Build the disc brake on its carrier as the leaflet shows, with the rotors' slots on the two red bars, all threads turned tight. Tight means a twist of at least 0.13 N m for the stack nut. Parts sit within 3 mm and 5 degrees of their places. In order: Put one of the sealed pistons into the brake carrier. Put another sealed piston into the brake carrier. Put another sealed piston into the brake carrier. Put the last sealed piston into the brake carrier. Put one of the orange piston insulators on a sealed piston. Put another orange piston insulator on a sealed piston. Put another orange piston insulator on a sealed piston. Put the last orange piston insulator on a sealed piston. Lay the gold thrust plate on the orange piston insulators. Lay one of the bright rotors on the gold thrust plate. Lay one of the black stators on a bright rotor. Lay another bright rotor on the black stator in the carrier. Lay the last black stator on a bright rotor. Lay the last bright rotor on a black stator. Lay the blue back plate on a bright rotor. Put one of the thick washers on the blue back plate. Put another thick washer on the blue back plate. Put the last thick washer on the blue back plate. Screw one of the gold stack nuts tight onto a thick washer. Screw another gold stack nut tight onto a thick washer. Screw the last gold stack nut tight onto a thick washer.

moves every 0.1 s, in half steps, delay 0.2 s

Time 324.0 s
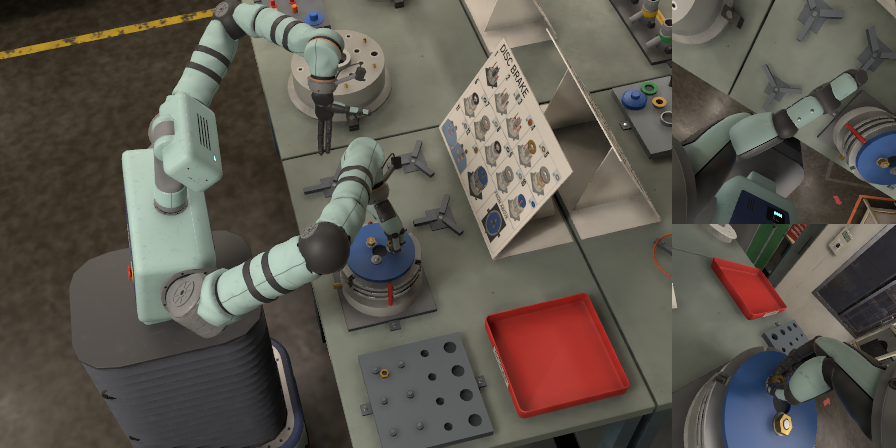C553 R502876522500600501534500406010t513528604i518549605m504551605e470811475 L468856577500541409519411459071t601496542i519411604m504415608e414829650

R497498495500610500500t502509497i500497498m500496499
R497500495500610500500
R497498495500608500500e523540491
R497498495502608501500t501510497i499495498m500495498
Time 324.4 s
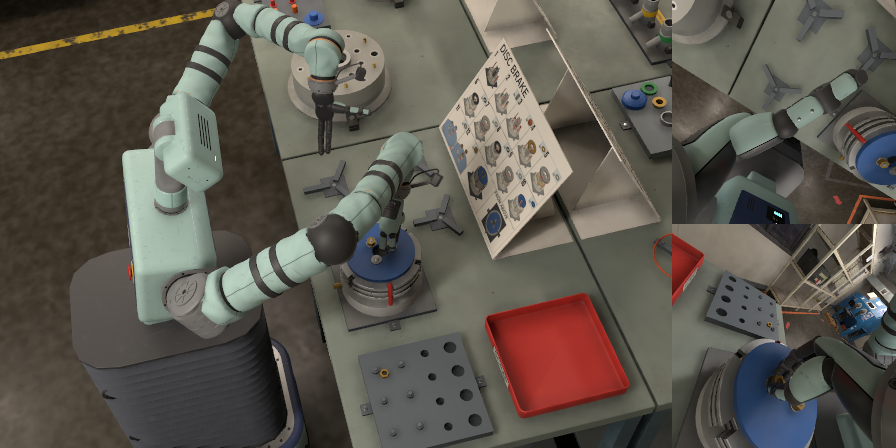C553 R502876522501600500453500412010t514528604i518550605m504552605e473817483 L468856577500541409519411459071t601496542i519411604m504415608e414829650

R494500495502608501500
R494500495500608500500t500510497
R494498495500608500500e518562418
R493498496503608500500e508560409
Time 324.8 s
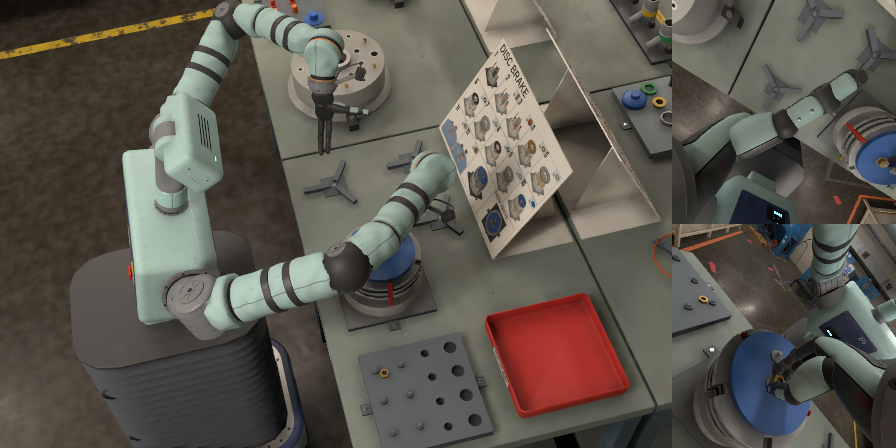C553 R501876521500600499403500476009t514528604i518550604m504551605e478827475 L468856577500541409518411459071t601496542i519411604m504415608e414829650

R494498498503610500500e498558405
R494498498503610500500t501511496i500495499
R496498499503610500500
R494498500503610500500
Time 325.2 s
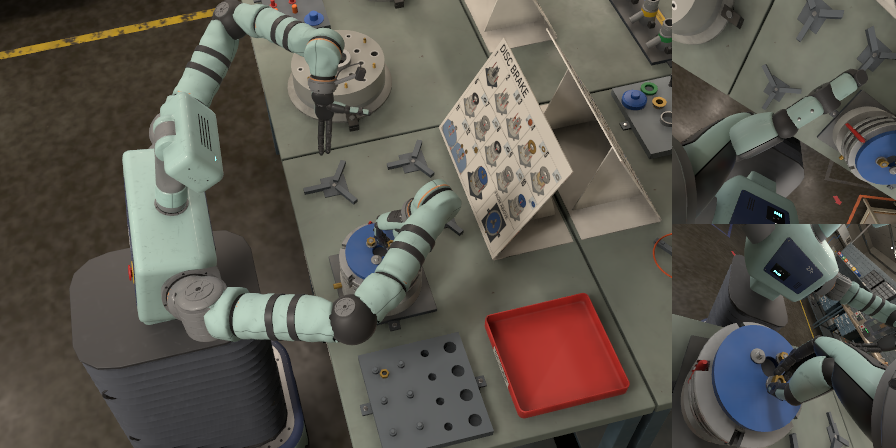C553 R500876521500600499417501555009t513528604i517550604m503552605e480839455 L468856577500541409519411459071t601496542i519411604m504415608e414829650

R494498500501610498500
R496498502501610498500
R496498502504602498500
R497498500504568498500t501509497m500493497
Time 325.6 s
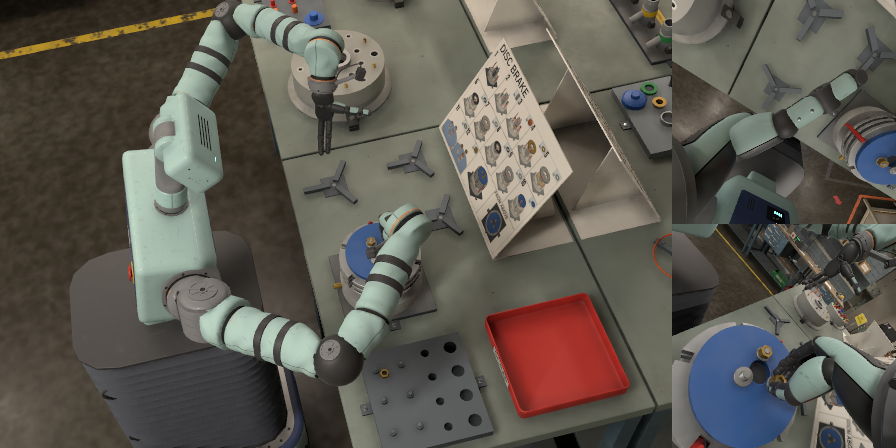C553 R500876521500600498486502599009t513529604i518550605m503552605e473843437 L468856576500541409519411459071t601496542i519411604m504415608e414829650

R497498500501532498500
R497498500501516498500
R497498500501514498500
R497498500500514500500t500506499i499497499m501495499
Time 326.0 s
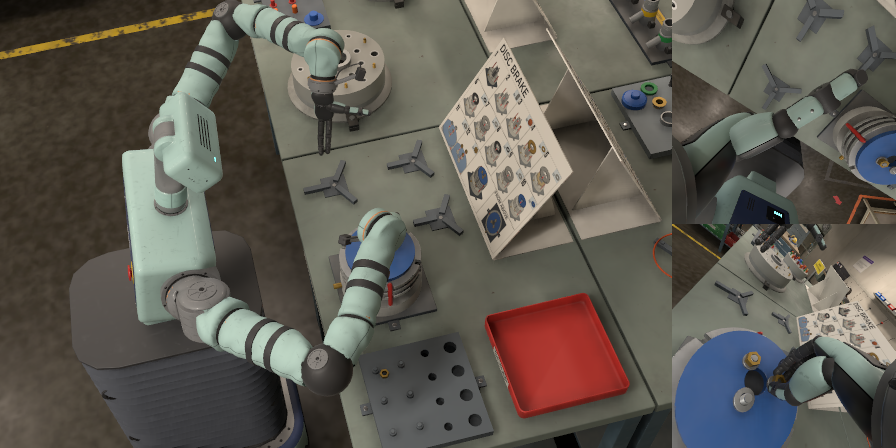C553 R500876522500600500530500595009t514529604i518550605m503552605e469841431 L468856577500541409519411459071t601496542i519411604m504415608e414829650

R497498500498512499500
R491500511494506495500t500508498e524550518
R492500509495506496500t500510497i500496499m500494498e544636535
R502498494504514501500i500496499m500495498e532648533
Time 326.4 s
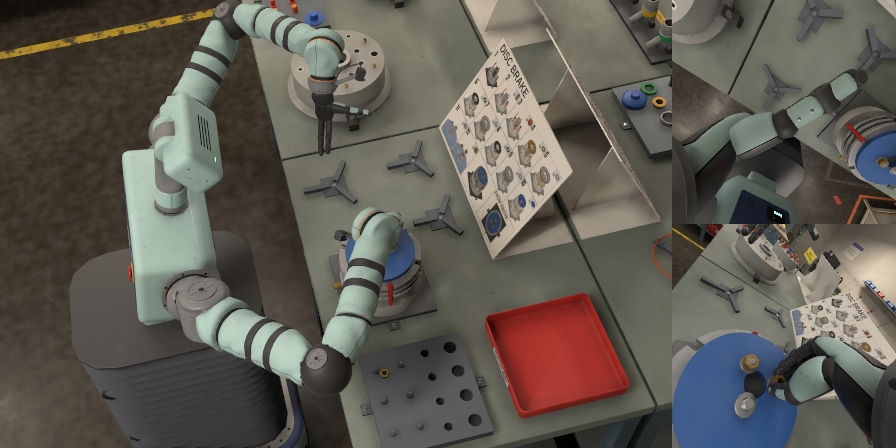C553 R500876522501600499539501592010t513528604i517549605m504552605e469840431 L468856576500541409518411459071t601496542i519411604m504415608e414829650

R505498488505514504500t501509497i500498499
Rt499506498i500498499m500495498e502524507
Rt498504499i500498499
Rt498505498i500497499
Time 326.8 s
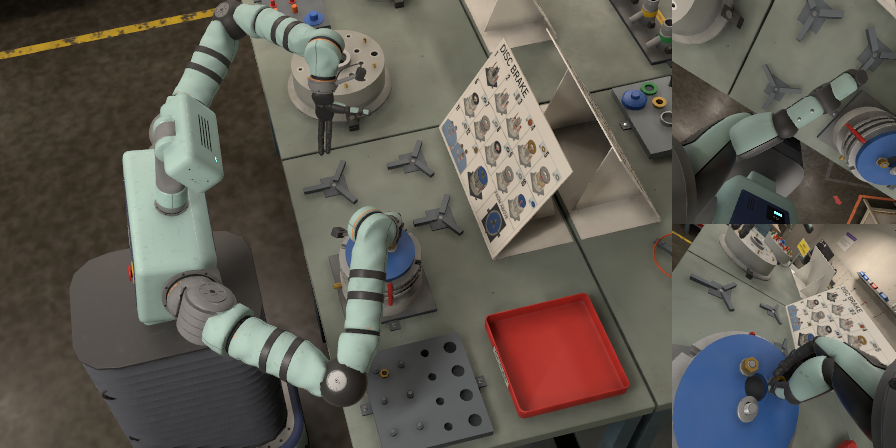C553 R499876522500600500545500589008t515529604i518548604m503552606e474862436 L468856577500541409519411459071t601496542i519411604m504415608e414829650

Rt498506498
R501496496501498498500t499503499i500498499m500497499
R501496496501496498500t500499500i499500500m500499500
R501496496500488500500t500499500i500501500m500501500
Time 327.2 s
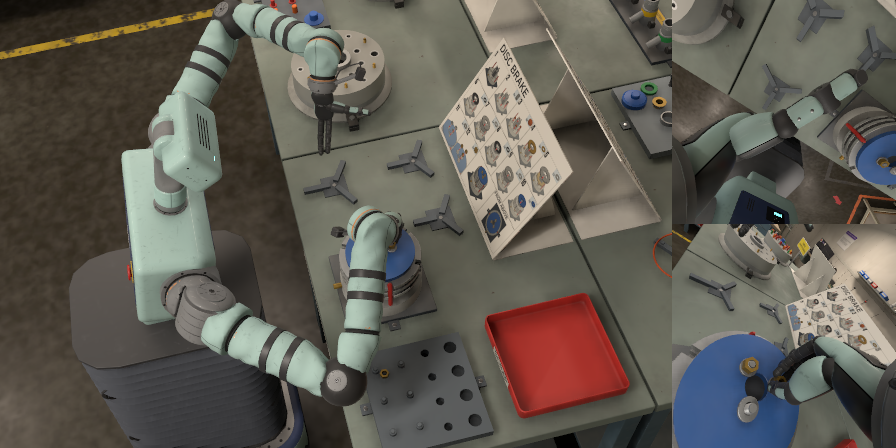C553 R499876522500600500545500589008t515529604i518548604m503552606e474863437 L468856577500541409519411459071t601496542i519411604m504415608e414829650

R502496494500474500500t500498500i500502500m500502500
R502496494498448499500t500498500i500502500m500502500
R501498496498414499500t500497500i500502500m500503500
R500498497500392500500t499495500i500505500m500504499
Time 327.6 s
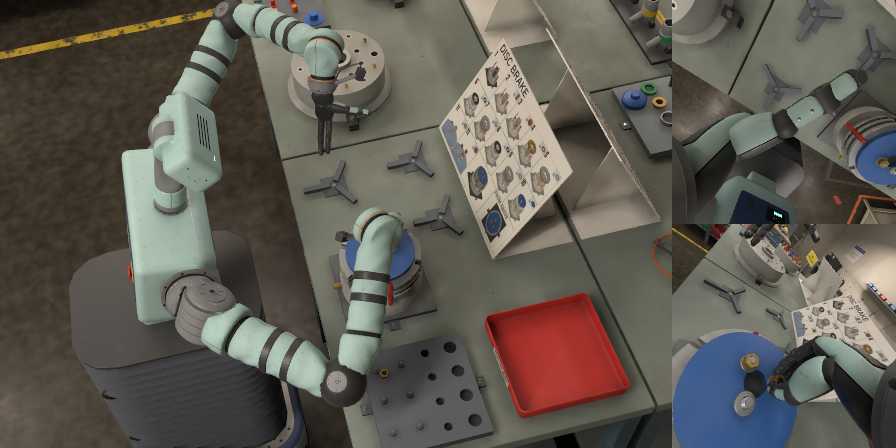C553 R500876522500600500531500595013t515527604i518551605m503554606e474864437 L468856576500541409518411459071t601496542i519411604m504415608e414829650

R500496497502386501500t498495500i500505500
R500496497500386500500i499505500
R498496499501386498500i500502500
R497496500500386500500
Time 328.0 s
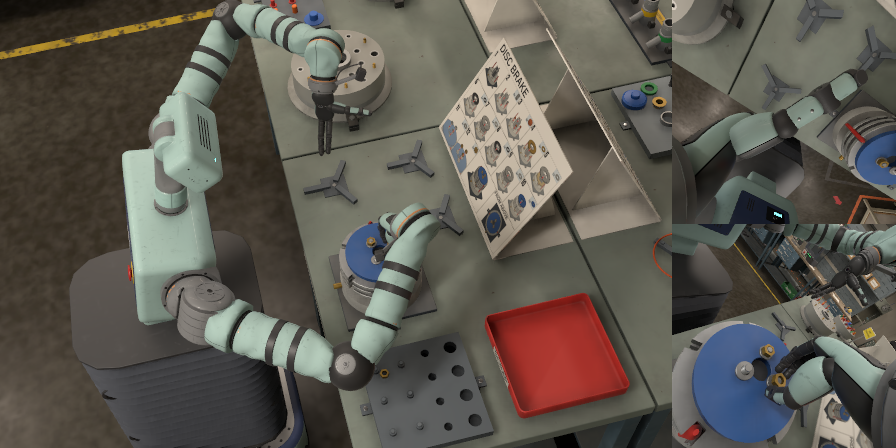C553 R501876521500600499453500588022t514522604i518557605m503558605e478861443 L468856576500542409519411459071t601496542i519411604m504415608e414829650

R499496502498386499500
R499494502498386499500
R499494502498386499500
R499496502500386497500e473392595 Le504502498
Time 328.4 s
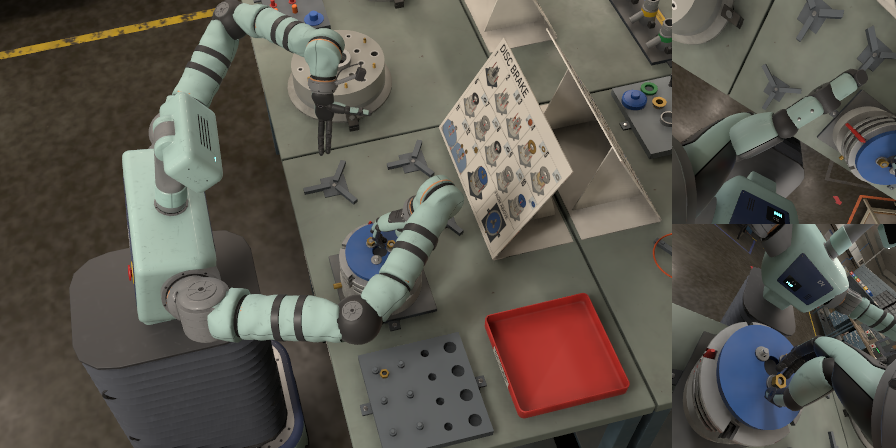C553 R501876521500600500405500532024t513521604i518558605m503558605e482846459 L468856576500542409519411459071t601496542i519411604m504415608e414829650

R498496499500388497500e461396591
R498494496497386497500
R498494496497386497500
R500496497498386499500
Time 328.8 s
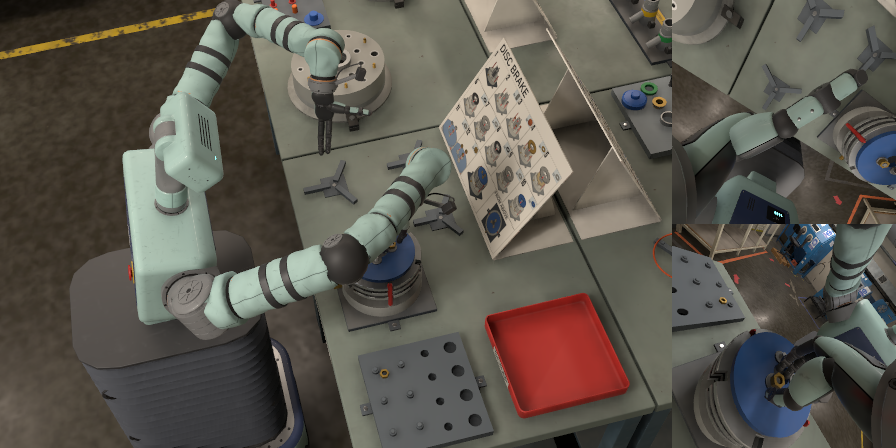C553 R501876522500600501420500440024t513521604i518558605m503558605e477825478 L468856577500541409519411459071t601496542i519411604m504415608e414829650

R500498497500386497500
R498498499500386497500
R498496499498386499500
R497496500500388500500
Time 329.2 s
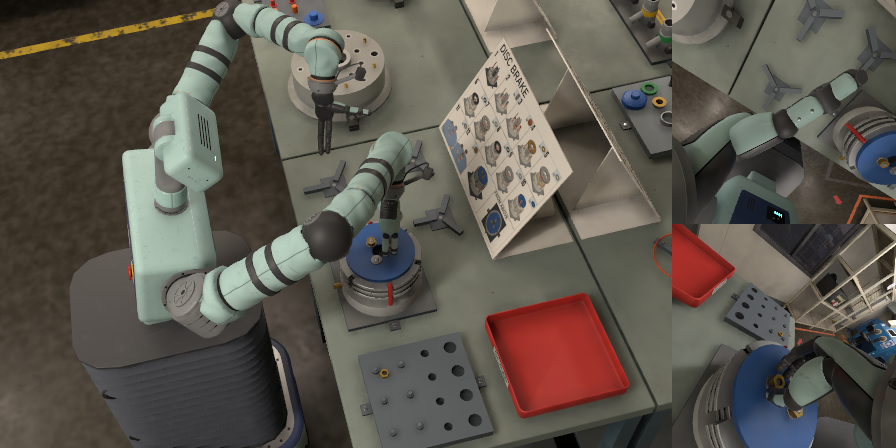C553 R501876522500600500495500400024t513521604i518558605m503558605e471814483 L468856577500541409519411459071t601496542i519411604m504415608e414829650

R496496499500388500500
R496496499501386498500e498504416
R497498497503388500500
R498498496502400501500
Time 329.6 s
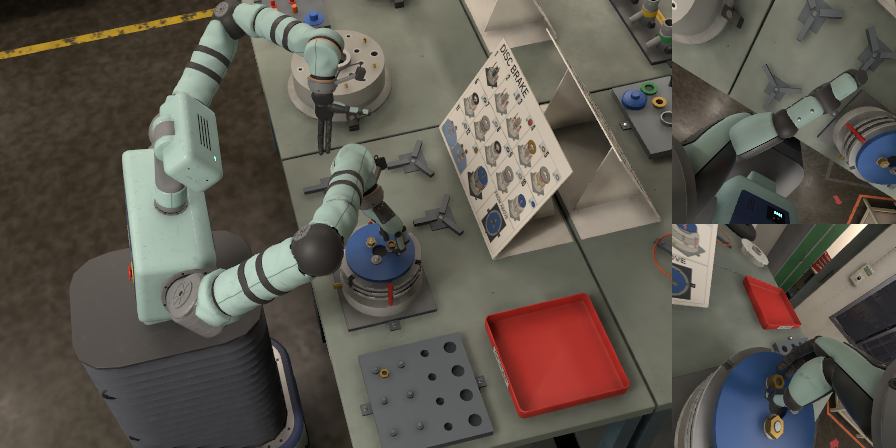C553 R501876522500600499574499433024t513521604i518558605m503558605e467808472 L468856577500541409519410459071t601496542i519411604m504415608e414829650

R497498497500422500500
R498496499501450498500
R498498499502478501500
hold
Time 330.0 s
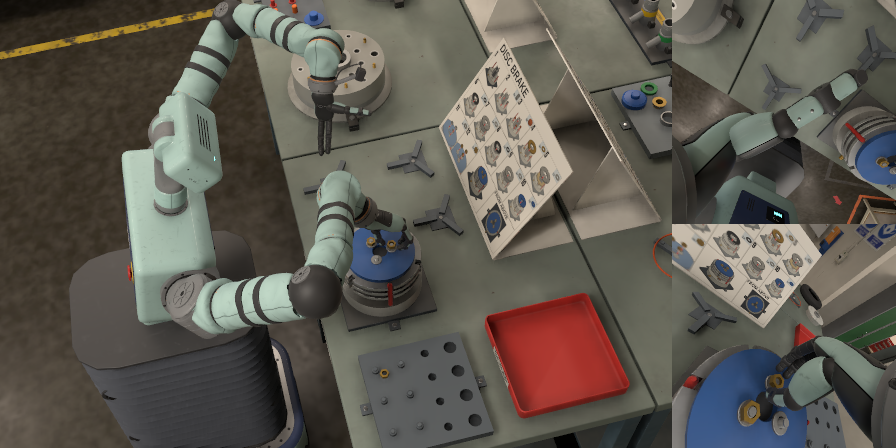C553 R501876522501600499600499495024t513521604i518558605m503558605e466811453 L468856576500541409519411459071t601496542i519411604m504415608e414829650

hold
hold
hold
Re507512498
Re512522495
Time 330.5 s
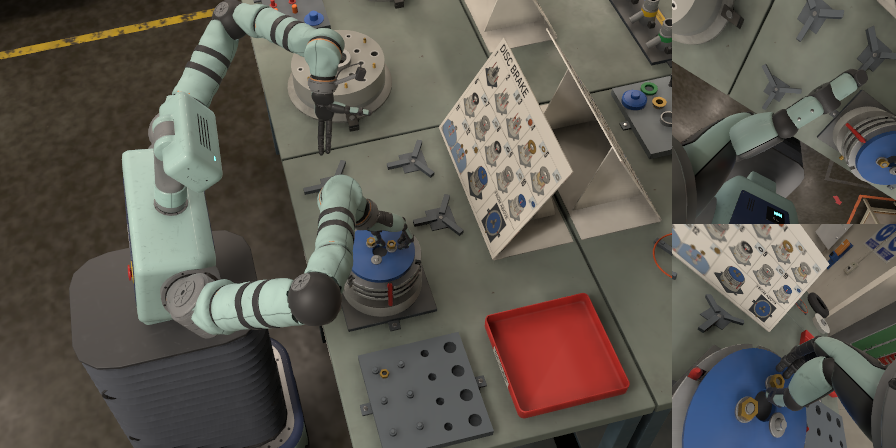C553 R501876522500600500600500501024t513521604i518558605m503558605e466813450 L468856577500541409519411459071t601496542i519411604m504415608e414829650

Rm500499500e515526495
R498496499500504500500t500504500i500496500m500495500
R497496500500508500500
R497498500500508500500i500496500m500495500
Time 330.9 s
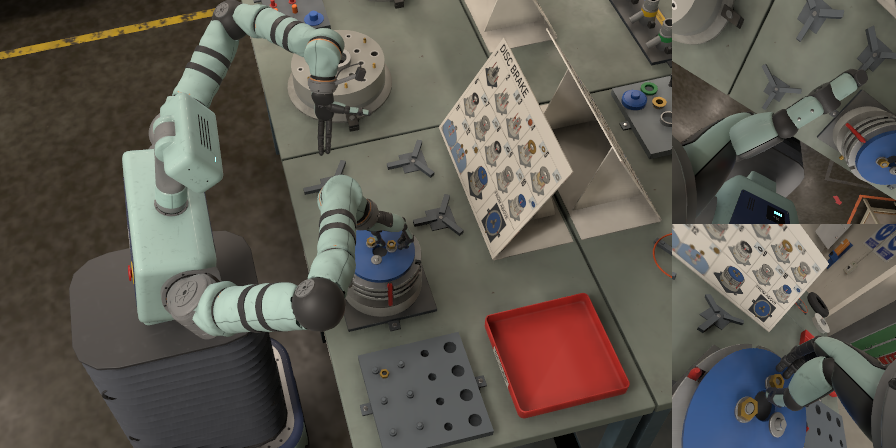C553 R501876522500600500600500500024t513521604i518558605m503558605e468816449 L468856576500541409519411459071t601496542i519411604m504415608e414829650

R497498500501506498500t499503500i500496500m500496500
Rt499503500i500496500
R498496499500504500500t500503500m501500500
R498496499500518500500m501499499
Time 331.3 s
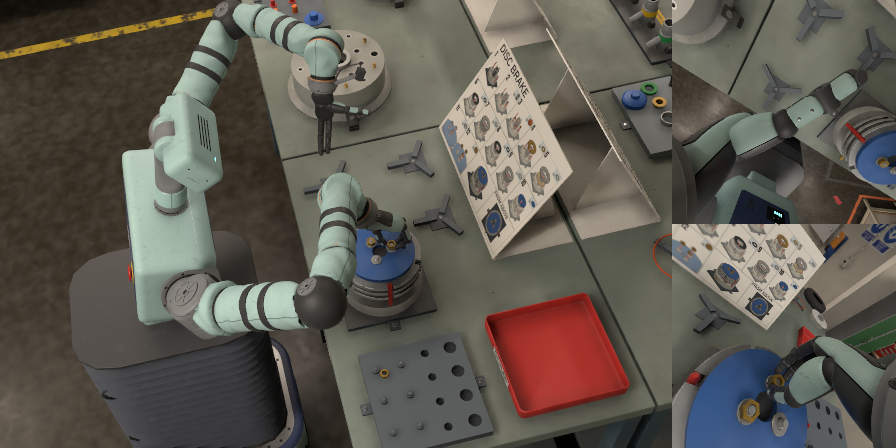C553 R501876523500600500600500495015t513525604i518554605m503552605e468816450 L468856577500541409519411459071t601496542i519411604m504415608e414829650

R498498499500540500500t501507498i499497499m500497499
R498498499500568500500t501509497i499495498m500496499
R500498497500594500500t501507498i499496499
R500498497500608500500t500509497i500494498m500495498
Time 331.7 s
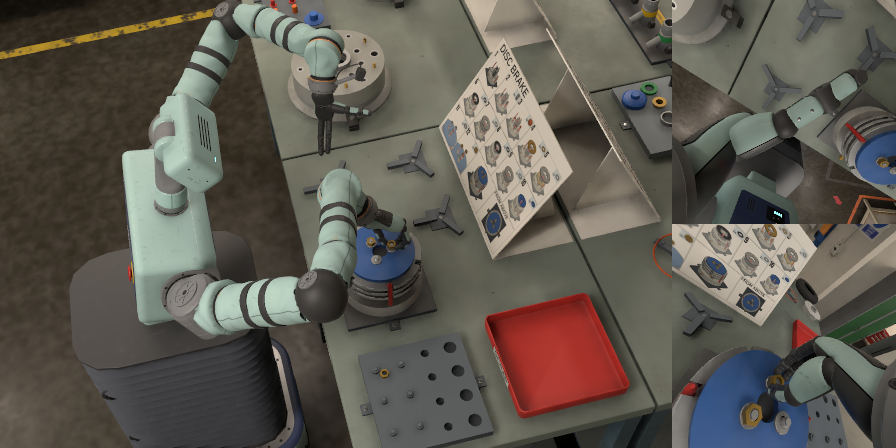C553 R501876523500600500598500479012t513527604i518551605m504552605e469815455 L468856576500541409519411459071t601496542i519411604m504415608e414829650

R500498497500610500500t500511497
R498498496498610499500t500512496i500493497m500495498e512516571
R498496496498610499500t501512496i499494498
R497498495500610500500i499494498m501494498
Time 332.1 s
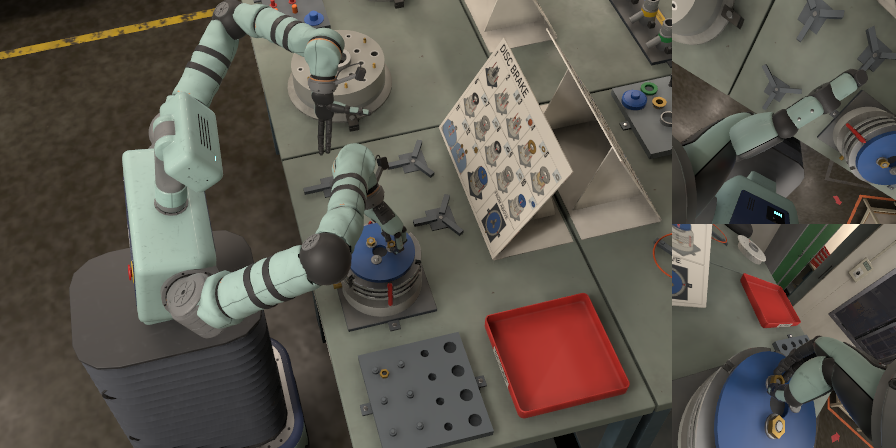C553 R501876522500600501555501417010t513527604i518550605m503551605e470812472 L468856577500541409519411459071t601496542i519411604m504415608e414829650

R495498496500608500500
R495498496500608500500
R495498496500610500500
R495498496502610501500
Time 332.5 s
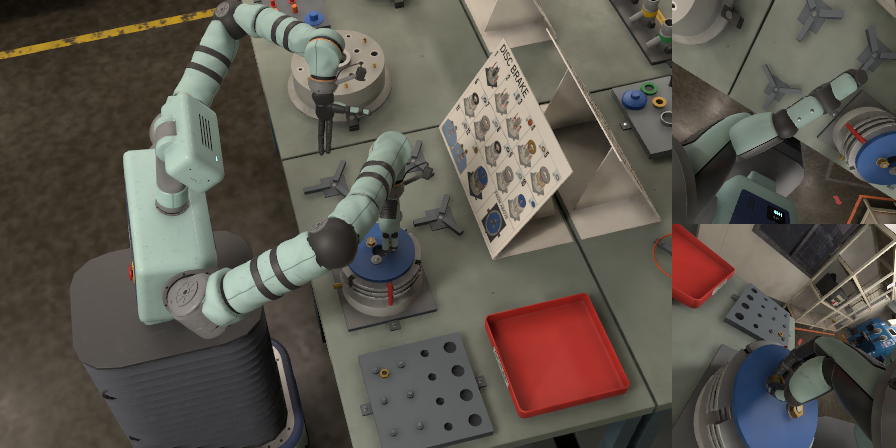C553 R501876522500600500474500404010t513528604i518550605m504551605e473817482 L468856577500541409519411459071t601496542i519411604m504415608e414829650

R495498496500610500500
R494498498500608500500
R494498498500610500500t499509497i500495498m500495498
R494498498500612500500t498508498i500496499m500496499
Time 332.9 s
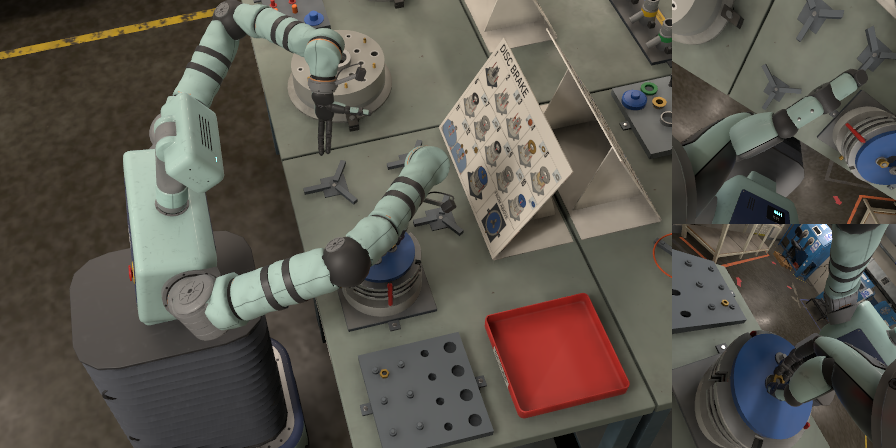C553 R501876522500600500410500456010t514528604i518550605m504551605e479828476 L468856576500541409519411459071t601496542i519411604m504415608e414829650

R494498498500612500500i500496499e506598423
R496498499500612500500t499511497i499495499m500495498
R497498500503612500500t501513496i499495498
R497498500503612500500t501512496m500494497
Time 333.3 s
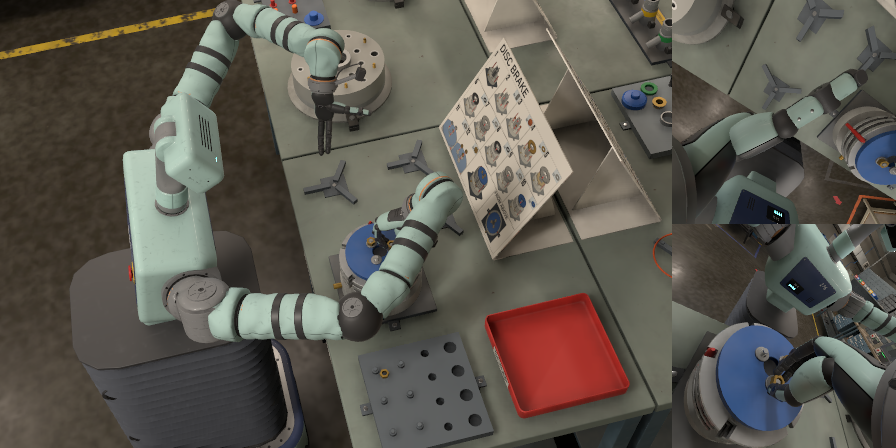C553 R500876521501600499407501538011t513527604i518550605m504551606e482848458 L468856576500541409519411459071t601496542i519411604m504415608e414829650

R497498500500612500500t501511496
R497498503500610500500i500494498
R497498503501610498500m500493497e480528462
R499498502501596498500
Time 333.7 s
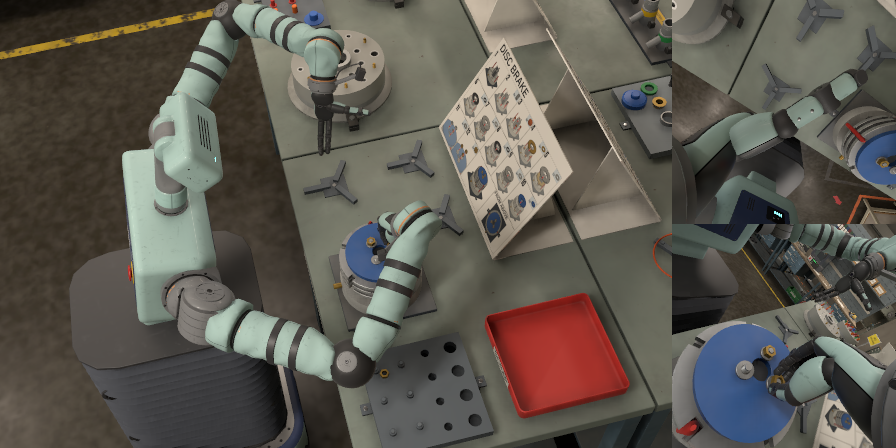C553 R500876521500600499468501595010t513529604i518550605m503552606e478862443 L468856576500541409519411459071t601496542i519411604m504415608e414829650

R499498502501574498500
R497496500501546498500
R498496499
hold
